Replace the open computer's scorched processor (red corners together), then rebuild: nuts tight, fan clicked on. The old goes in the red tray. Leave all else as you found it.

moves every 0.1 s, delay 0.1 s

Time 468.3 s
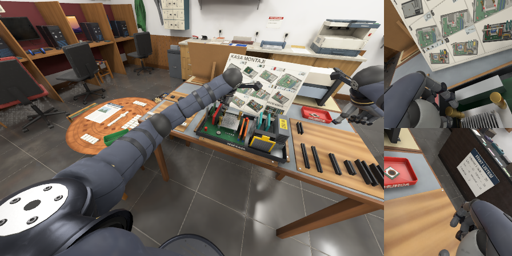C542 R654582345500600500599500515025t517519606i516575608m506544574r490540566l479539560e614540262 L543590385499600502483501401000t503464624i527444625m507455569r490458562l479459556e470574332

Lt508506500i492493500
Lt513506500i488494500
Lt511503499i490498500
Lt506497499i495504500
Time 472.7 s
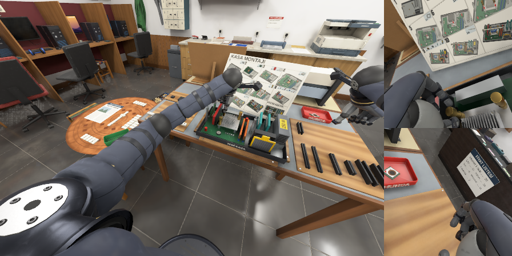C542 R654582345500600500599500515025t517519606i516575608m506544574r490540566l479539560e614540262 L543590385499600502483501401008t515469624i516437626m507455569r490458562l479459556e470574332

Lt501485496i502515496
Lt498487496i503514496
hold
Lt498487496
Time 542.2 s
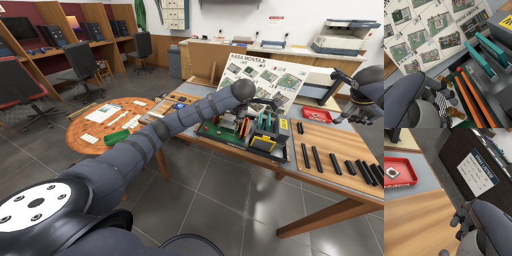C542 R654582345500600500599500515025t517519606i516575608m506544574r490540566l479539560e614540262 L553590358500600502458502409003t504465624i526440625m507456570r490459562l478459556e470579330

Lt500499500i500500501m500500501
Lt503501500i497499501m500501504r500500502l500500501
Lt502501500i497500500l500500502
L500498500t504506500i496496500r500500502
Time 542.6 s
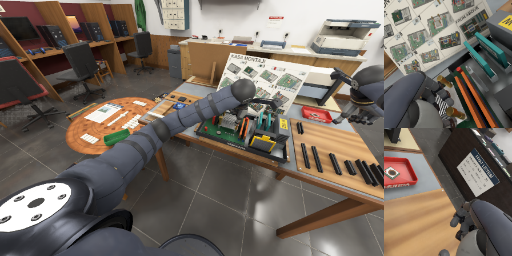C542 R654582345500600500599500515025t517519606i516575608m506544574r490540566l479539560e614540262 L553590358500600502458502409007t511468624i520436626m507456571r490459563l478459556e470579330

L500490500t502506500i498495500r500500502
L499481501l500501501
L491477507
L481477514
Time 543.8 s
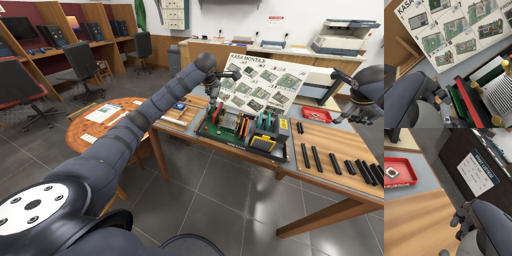C542 R654582345500600500599500515025t517519606i516575608m506544574r490540566l479539560e614540262 L524578382500600501458501409016t515475624i515431626m507457574r490459566l479461559e450572334

L461507533
L461509532
L461511532
L461513531
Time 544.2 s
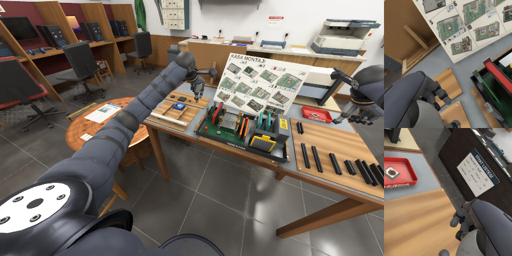C542 R654582345500600500599500515025t517519606i516575608m506544574r490540566l479539560e614540262 L507581396500600501458501409016t515475624i515431626m507457574r490459566l479461559e439573333

L462515531
L463518530
L465523528500499501500
L469528525
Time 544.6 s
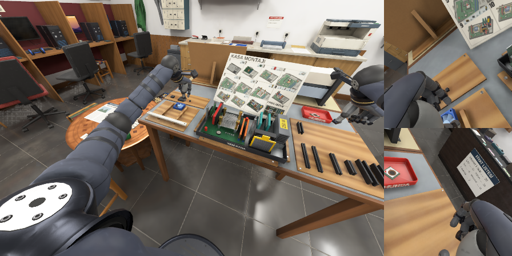C542 R654582345500600500599500515025t517519606i516575608m506544574r490540566l479539560e614540262 L491588409500600501458501409016t515475624i515431626m507457574r490459566l479461559e433573331

L478528518500500500500e493503497
L488524510
L495514503
hold
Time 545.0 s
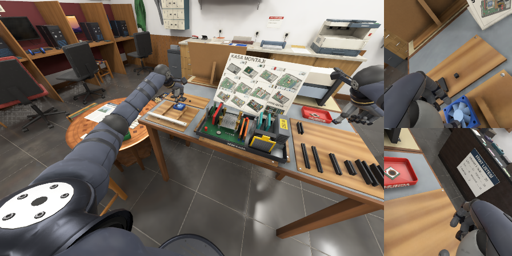C542 R654582345500600500599500515025t517519606i516575608m506544574r490540566l479539560e614540262 L481600417500600500458500409016t515475624i515431626m507457574r490459566l479461559e431575330

hold
hold
L500500500
Lt500504501i500494501m499500504
Lt500515502i500483502m499498520
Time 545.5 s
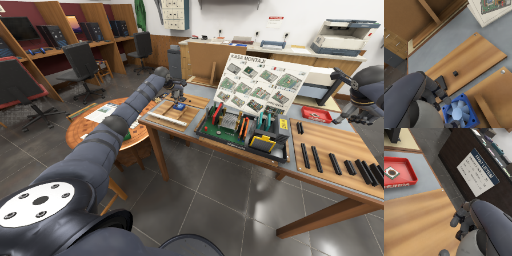C542 R654582345500600500599500515025t517519606i516575608m506544574r490540566l479539560e614540262 L480601417500600500459500409016t515475624i515431626m507457574r490459566l479461559e430575330

Lt500528501i503473501m498473544
Lt500531498i506471498m498451546
Lt500523497i506480497m500441530
Li506490497m502462508
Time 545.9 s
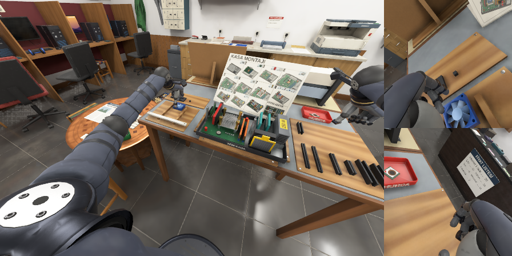C542 R654582345500600500599500515025t517519606i516575608m506544574r490540566l479539560e614540262 L480601417500600500459500409065t515500626i518404627m504435617r490459566l479461559e430575330

Lm502480500
hold
Lt500497501i501507501m500504500
L500501500t500489501i500516501m500511499
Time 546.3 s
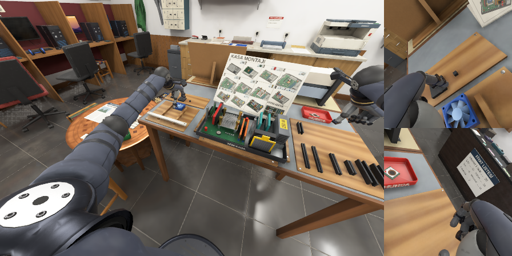C542 R654582345500600500599500515025t517519606i516575608m506544574r490540566l479539560e614540262 L480601417500600500459500409096t515512623i523394624m506394626r490459566l479461559e430575330

L501502500m500511500
L501507500t500488500i500506500m500510500
L500511500t500497500i500502500m500505500
L500513500t500496500m500504500
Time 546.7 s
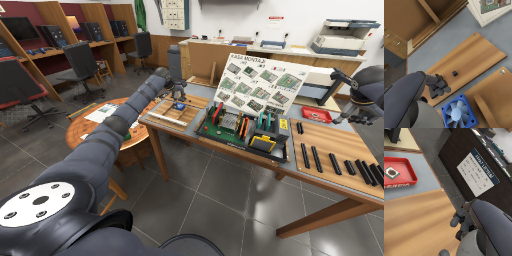C542 R654582345500600500599500515025t517519606i516575608m506544574r490540566l479539560e614540262 L481602417500600500459500409077t515500624i523410625m506406625r490459566l479461559e431576330

L500512500t500496500i500504500
L500507500t500497500i500501500
Lt500497500i500502500m500503500
L500500500t500501500i500499500m500501500
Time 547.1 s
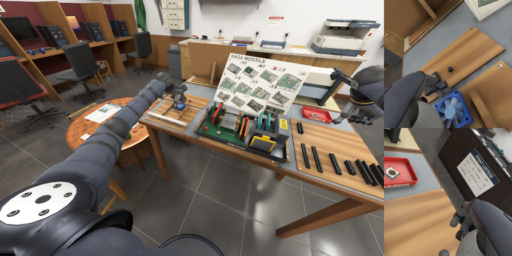C542 R654582345500600500599500515025t517519606i516575608m506544574r490540566l479539560e614540262 L481607417500600500459500409069t515495624i523412625m506410625r490459566l479461559e430578329

Lt500501500
Lt500496500i500505500m500504500
Lm500505500
Li500506500
Lt500496500i500505500m500505500
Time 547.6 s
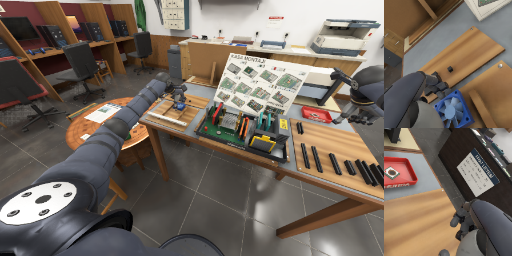C542 R654582345500600500599500515025t517519606i516575608m506544574r490540566l479539560e614540262 L481607417500600500459500409061t515492624i523416625m506415625r490459566l479461559e430578329

Lt500496500i500505500m500505500
Lt500496500i500505500m500505500
Lt500501500i500499500m500505500
Lt501488499i500505500m500505499r500500499l500500499
Lt502473496i499512499m500511497r500500497l500500497
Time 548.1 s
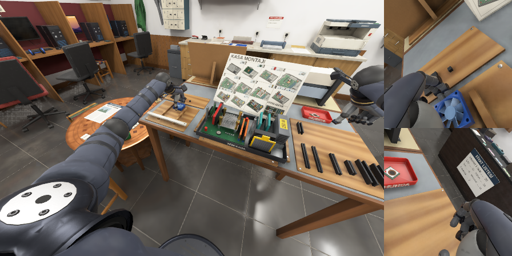C542 R654582345500600500599500515025t517519606i516575608m506544574r490540566l479539560e614540262 L481607417500600500459500409055t515491625i524420625m506420626r490459566l479461559e430578329

Lt503462491i499518497m500515495l501500497
L500499500m500516495r500500497
L500495500t502463491i498520496m500519495r500500497l501499498
L500491500l501500498
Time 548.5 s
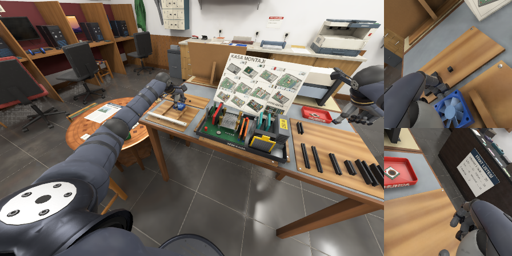C542 R654582345500600500599500515025t517519606i516575608m506544574r490540566l479539560e614540262 L481607417500600500459500409052t515487624i524421625m506420625r490460563l479461557e430578329

L500487500r500500497l500500498
L500486499t503463490r500500497l500500498
L500490499
Lr500499497l500499498
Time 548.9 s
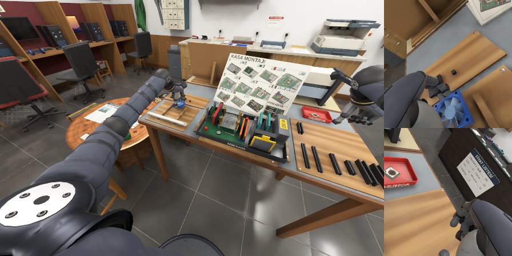C542 R654582345500600500599500515025t517519606i516575608m506544574r490540566l479539560e614540262 L481602417500600500459500409052t515488624i523421625m506421625r490460560l479461554e431576330

L500500500
hold
L501498500r500499499l500499499
L503487498
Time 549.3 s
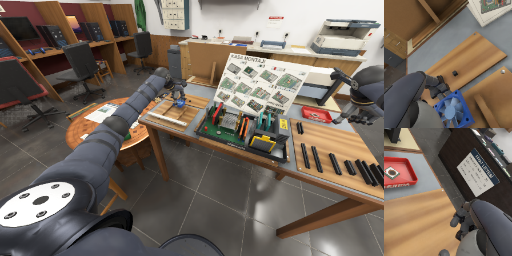C542 R654582345500600500599500515025t517519606i516575608m506544574r490540566l479539560e614540262 L481601417500600500459500409052t515488624i523421625m506421625r490459557l479460552e431576330

L507475495
L517466488r499499499l500499499
L527464481
L534468477
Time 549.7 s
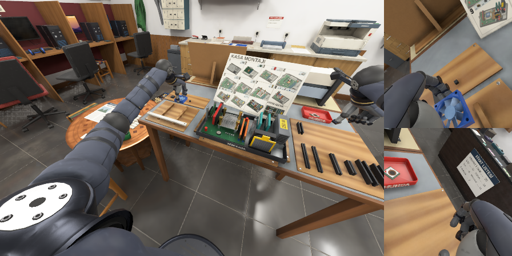C542 R654582345500600500599500515025t517519606i516575608m506544574r490540566l479539560e614540262 L486590414500600500458500409052t515488624i523421625m506421625r490458556l478458551e432573331

L538474474
L541480472
L542483472
L543487471e521495504
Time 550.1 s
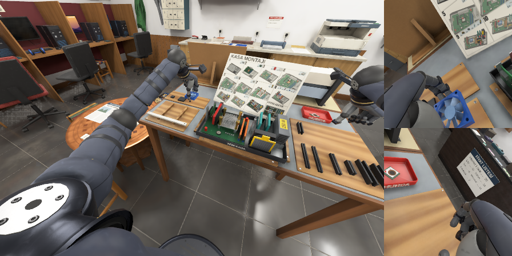C542 R654582345500600500599500515025t517519606i516575608m506544574r490540566l479539560e614540262 L503580402500600501459500409052t515488624i523421625m506421625r489458556l478458551e439570333

L544490470
L544493470
L544495470499500499500
L544498470
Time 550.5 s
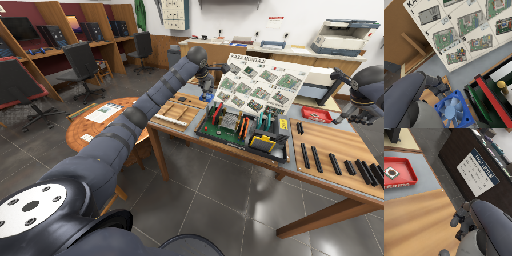C542 R654582345500600500599500515025t517519606i516575608m506544574r490540566l479539560e614540262 L522576390500600500459500409052t515488624i523421625m506421625r489458556l478458551e449569335

L544501470
L544506470
L542511472
L532518478
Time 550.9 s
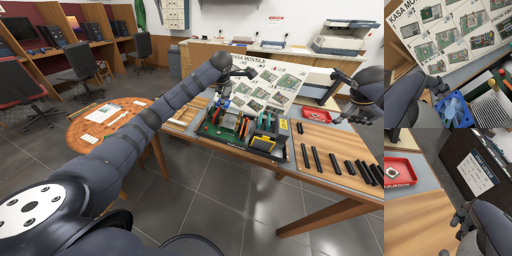C542 R654582345500600500599500515025t517519606i516575608m506544574r490540566l479539560e614540262 L541578377501600500459500409052t515488624i523421625m506421625r489458556l478458551e462570334

L521523486
L510523493e501510497
L502519498
L499510500
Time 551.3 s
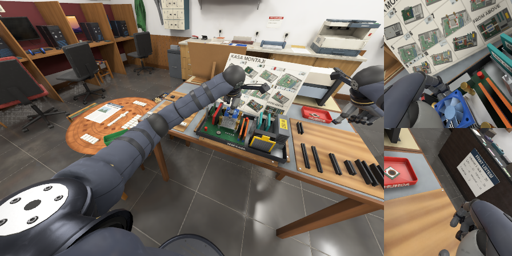C542 R654582345500600500599500515025t517519606i516575608m506544574r490540566l479539560e614540262 L549587372501600500459500409052t515488624i523421625m506421625r489458556l478458551e468574332

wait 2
L500500500
hold
L500501500
L500504499
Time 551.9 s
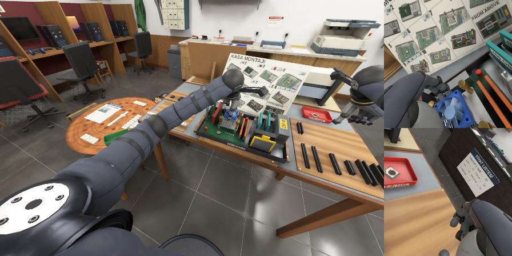C542 R654582345500600500599500515025t517519606i516575608m506544574r490540566l479539560e614540262 L549589372501600500459500409052t515488624i523421625m506421625r489458556l478458551e467575332

L499506499
L499507500501499500500
L500506500t504463491m499519495r500499500
L500503500500500500500
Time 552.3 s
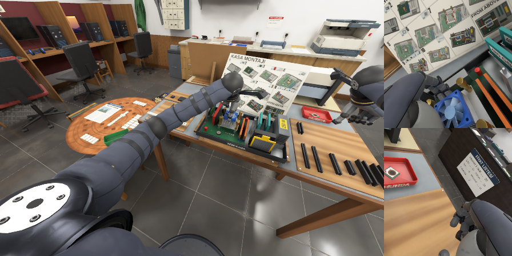C542 R654582345500600500599500515025t517519606i516575608m506544574r490540566l479539560e614540262 L548591372501600501459501409052t515488624i523421625m506421625r489458556l478458551e467577331

L500502500
hold
hold
L500505500t505452484i498525494m499524492
L500508500t505450482i498527494m499525492
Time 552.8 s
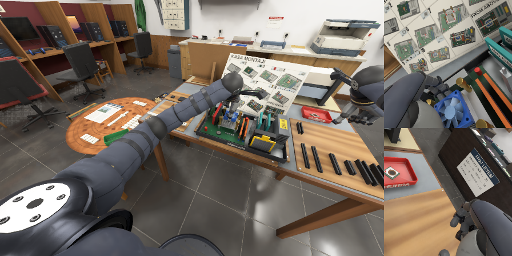C542 R654582345500600500599500515025t517519606i516575608m506544574r490540566l479539560e614540262 L548591372501600500459501409052t515488624i523421625m506421625r490457556l478458551e467577331

L500510500t506449481
L500512500
L500514501
L500515501
